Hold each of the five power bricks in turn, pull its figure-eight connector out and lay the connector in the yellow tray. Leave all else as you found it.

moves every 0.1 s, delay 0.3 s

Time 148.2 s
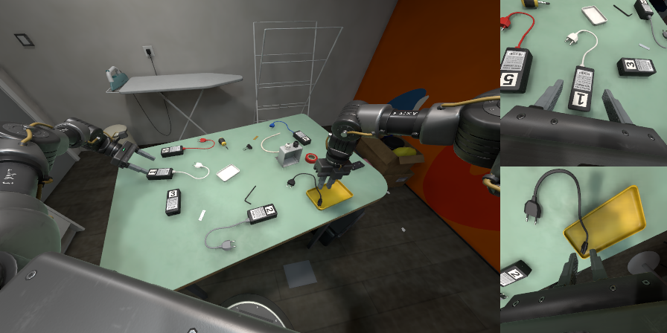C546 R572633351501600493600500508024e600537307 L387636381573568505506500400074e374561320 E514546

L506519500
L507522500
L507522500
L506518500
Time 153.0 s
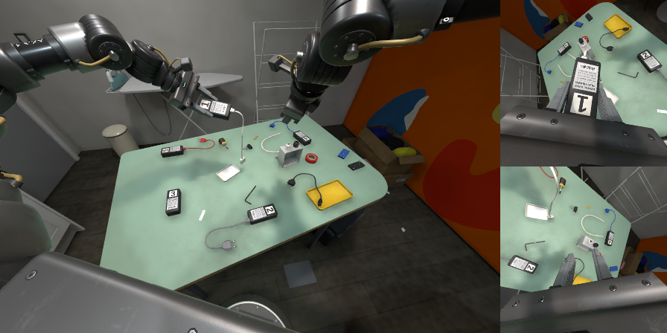C546 R527562365497579561541445573033e579491290 L474570385569569523475552418050e385524322 E514546

L545498489501509498500
R499499499 L538498490502507498500
L529498492501505498500
L521498494501504498500
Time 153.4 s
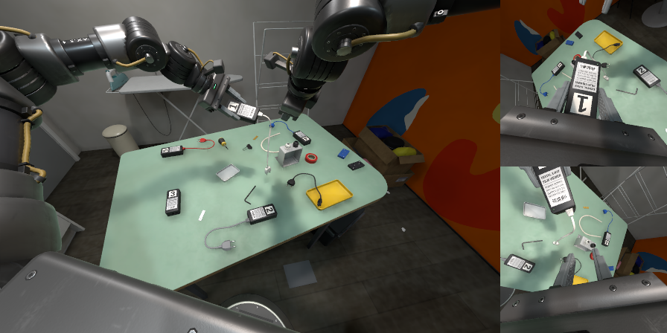C546 R527562365497579562541445573033e578491290 L497569380573567513464554424050e398522330 E514546

L513498497
L507499498
L502499499500501500500
hold
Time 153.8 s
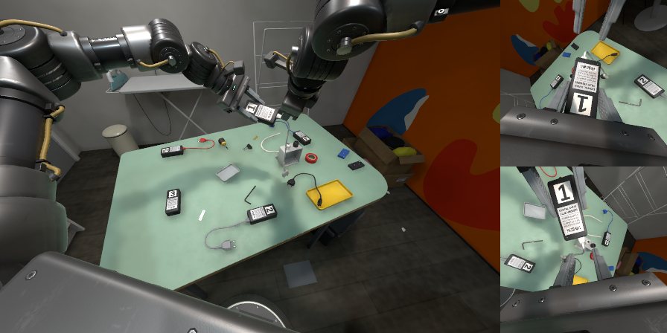C546 R527561365497579562541445573033e578491290 L509569377575565509460556427050e405523333 E514546

hold
hold
hold
hold
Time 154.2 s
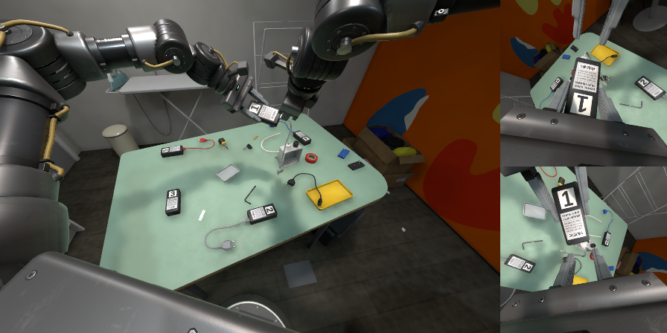C546 R527561365497579562541445573033e578491290 L510569377575565508459556428050e406523333 E514546

hold
hold
hold
R500505503
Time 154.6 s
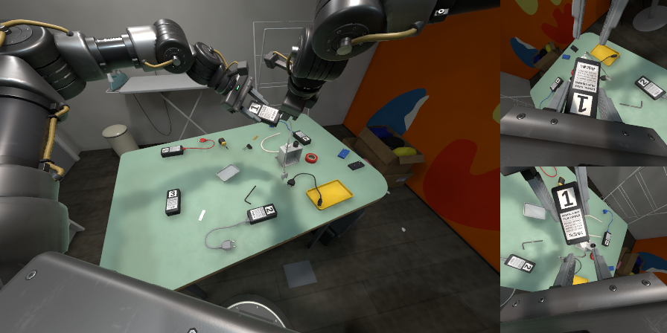C546 R527561365497579562541445573033e578491290 L510569377575566508459556428050e405522333 E514546

R500510508
R501516512
R501518514
R500518514
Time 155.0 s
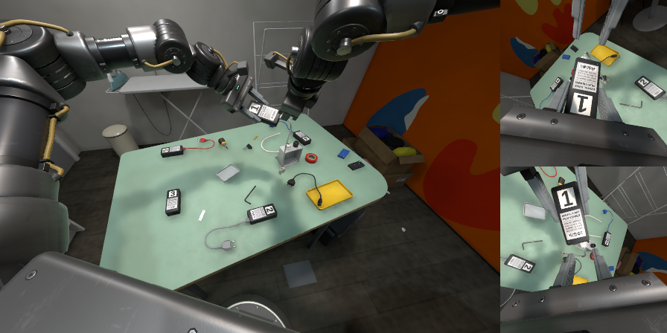C546 R527563366497579562541445573033e578493291 L510569377575566508459556428050e405522333 E514546

R500514511
R500510507
R500506504
hold
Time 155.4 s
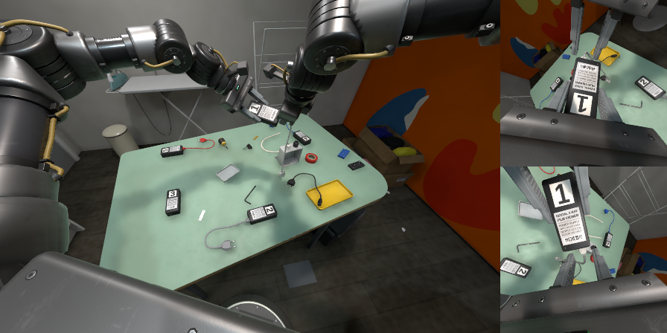C546 R527570372497579561541445573033e577498296 L510569377575566508459556428050e405522333 E514546

hold
R500499500501500500475
hold
R500500499500500500500
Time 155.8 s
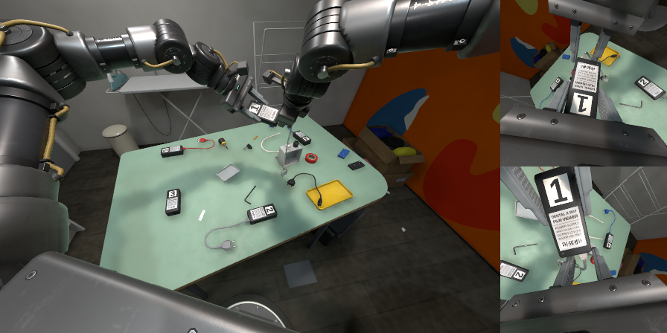C546 R527572374497579562541445573033e576499297 L510569377575566508459556428050e405522333 E514546

hold
hold
hold
hold
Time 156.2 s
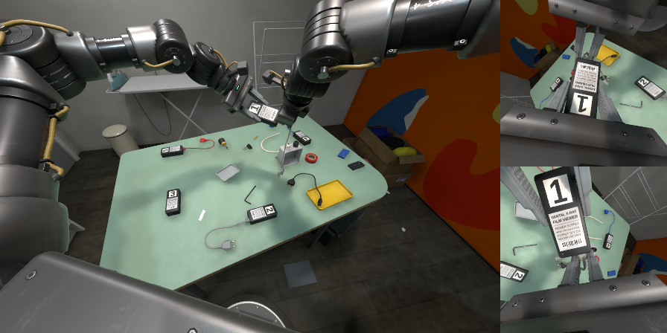C546 R527572374497578562541444572015e576499297 L510569377575566508459556428050e405522333 E514546

R502500498
R504501496
R507502494
R510503493
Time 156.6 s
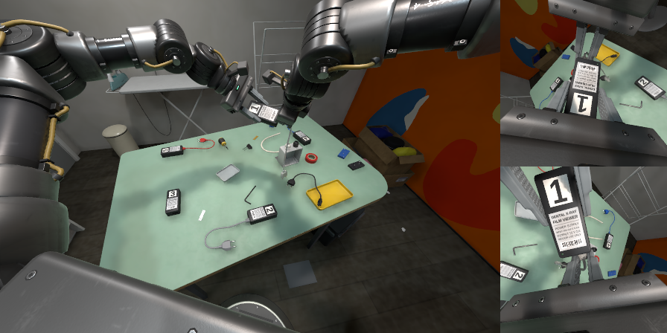C546 R527572374497578562541444572015e577499297 L510569377575566508459556428050e406522333 E514546

R514504492
R518504490
R519504491
R514502493
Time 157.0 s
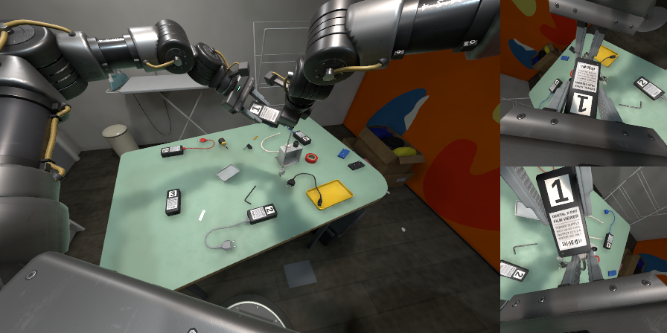C546 R529573372496578563541444572015e580499296 L511569376575565506458555428050e406523334 E514546

hold
hold
R500500499
hold
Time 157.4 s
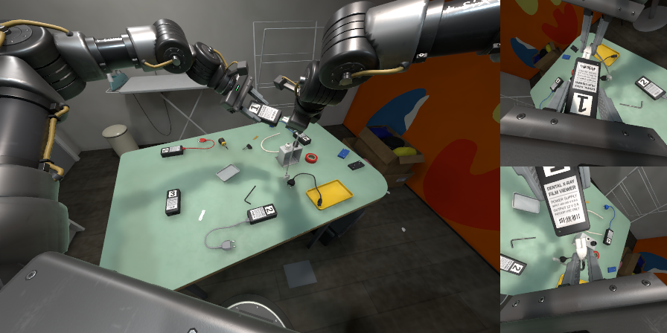C546 R534574369497578562541444572014e585499295 L510569377575565508459556428050e405523333 E514546

hold
L501499499
hold
hold
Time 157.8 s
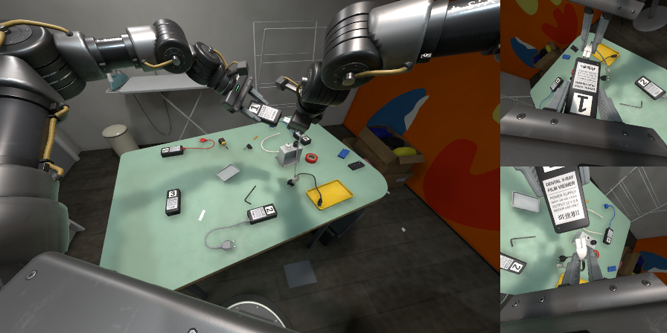C546 R535574369497578562541444572014e585499295 L510569377575565508459556428050e405523333 E514546

R500499499
hold
hold
hold
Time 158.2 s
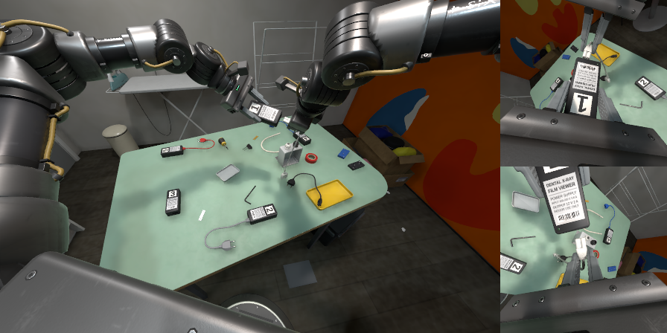C546 R535574369497578562541444572014e585499295 L510569377575565508459556428050e406522333 E514546

hold
hold
R504500504500503502500 L493505508
R510499508501507505500 L485512516
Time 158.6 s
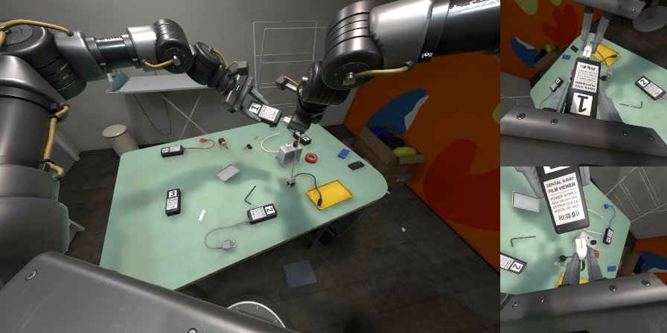C546 R535574369497578562541444572014e585499295 L510569377575565508459556428050e406523333 E514546

R516499513502512508500 L473520521498498500500
R520500516502515510500 L465525519496497499500
R522500517502516512500e513508502 L455528511495495499500
R522499517503516512500 L450528503493494500500
